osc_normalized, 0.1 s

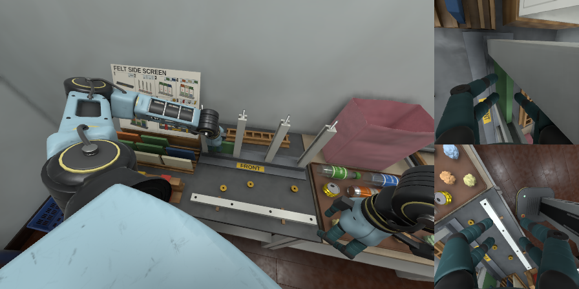R 346 -125 238, 0 0 -100, -100 0 0, 42, tips 18 -29 131, 19 29 131, -19 29 131, -19 -29 131. L 439 327 117, 37 12 -92, 80 46 38, 27, tips 18 22 131, 19 -21 131, -19 -21 131, -19 21 131. Base. Head 41 52. Camera 110 49 662, 46 40 -79, 65 -76 0

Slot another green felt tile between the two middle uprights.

[0.000, 0.000, 0.000, 0.000, 0.000, 0.000, 0.24, 0.000, 0.000, 0.000, 0.000, 0.000, 0.000, 0.000, 0.000, 0.000, 0.000, 0.000, 0.000, -0.004, 0.000, 0.041, -0.005, 0.006, 0.000, 0.51, 0.000, 0.000, 0.000, 0.000, 0.000, 0.000, 0.000, 0.000, 0.000, 0.000, 0.000, 0.000, 0.000, 0.000, 0.000, 0.000, 0.000]
